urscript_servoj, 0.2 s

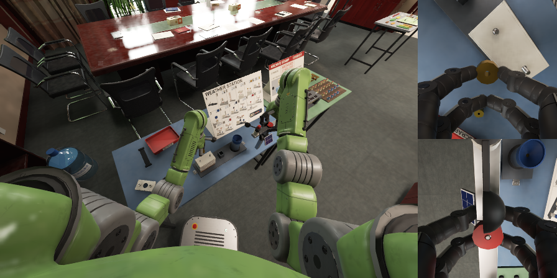R joints 6 11 81 20 120 148 75, 575 -246 273, 0 0 -100, 78 63 0, 16, tips 19 -15 145, 18 17 145, -18 17 145, -18 -16 145. L joints -14 -1 36 82 109 160 120, 483 99 134, 0 0 -100, -100 5 0, 20, tips 18 17 147, 18 -18 146, -18 -6 143, -18 6 143. Torso joints 757. Base. Camera 106 6 812, 56 6 -83, 10 -99 0
servoj([0.0981, 0.1965, 1.4199, 0.3524, 2.0917, 2.5861, 1.3097]) # right
rq_move(222) # right
set_thumb([0.019, -0.015, 0.145]) # right
set_index([0.018, 0.017, 0.145]) # right
set_middle([-0.018, 0.017, 0.145]) # right
set_ring([-0.018, -0.016, 0.145]) # right
servoj([-0.2400, -0.0125, 0.6232, 1.4394, 1.9017, 2.8011, 2.0928]) # left
rq_move(216) # left
set_thumb([0.018, 0.017, 0.147]) # left
set_index([0.018, -0.018, 0.146]) # left
set_middle([-0.018, -0.006, 0.143]) # left
set_ring([-0.018, 0.006, 0.143]) # left
set_torso([0.757])
set_base([0.000, 0.000, 0.0000])

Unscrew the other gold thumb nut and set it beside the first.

servoj([0.0979, 0.1934, 1.4282, 0.3501, 2.0879, 2.5901, 1.3065]) # right
rq_move(251) # right
set_thumb([0.019, 0.022, 0.120]) # right
set_index([0.018, -0.036, 0.098]) # right
set_middle([-0.019, -0.035, 0.102]) # right
set_ring([-0.019, 0.035, 0.103]) # right
servoj([-0.1130, -0.0656, 0.5953, 1.4620, 2.0506, 2.6328, 1.7543]) # left
rq_move(245) # left
set_thumb([0.019, 0.001, 0.140]) # left
set_index([0.018, 0.005, 0.137]) # left
set_middle([-0.018, 0.005, 0.137]) # left
set_ring([-0.018, -0.005, 0.137]) # left
